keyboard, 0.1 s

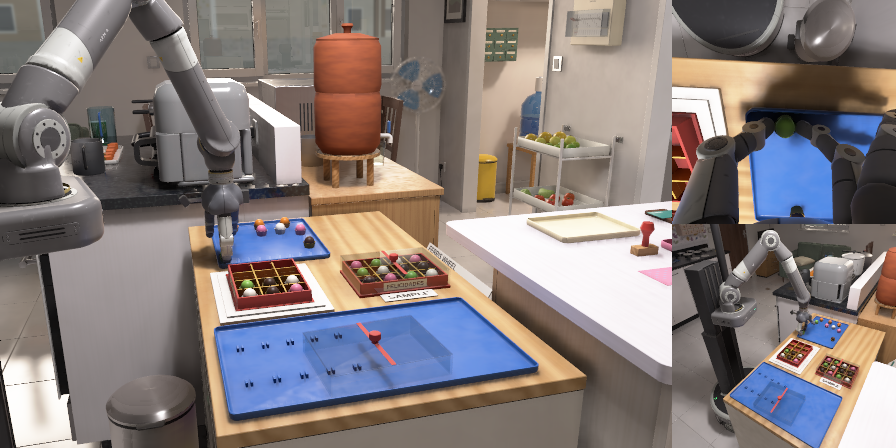R -280 507 1471, 0 100 0, -26 0 97, 27, tips 0 -25 176, 30 125 157, 0 26 178, -30 125 157. Base. Camera 535, 0 29 96, 100 1 0

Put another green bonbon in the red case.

> x15
